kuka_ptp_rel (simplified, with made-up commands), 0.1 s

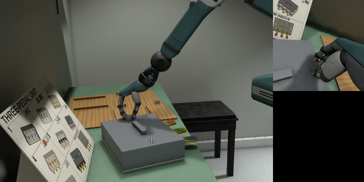R joints -62 46 97 -2 19, 334 579 869, -15 14 -98, 68 74 0, 15, tips 8 30 123, 25 59 125, 4 62 125. Torso joints 640. Base. Camera -713 863 1261, 92 -28 -27, -30 -95 -4

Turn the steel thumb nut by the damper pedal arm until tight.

PTP_REL {A1 0.11, A2 -0.15, A3 0.61, A4 -0.84, A5 2.34}
GRIP(0.1)
SET_thumb({thumb_x 1.4, thumb_y 0.1, thumb_z -0.4})
